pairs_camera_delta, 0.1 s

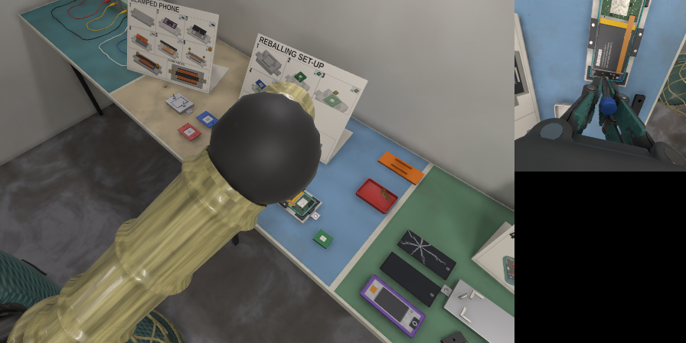R 48 -28 969, 1 59 81, -78 51 -37, 8. Base. Camera 856, -1 -58 -81

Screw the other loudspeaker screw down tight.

position x=+3 y=+1 z=+4 rotation rx=+0.5 ry=+5.2 rz=+7.7 grip=-2 | base forward=+0 left=+0 turn_left=+0.0
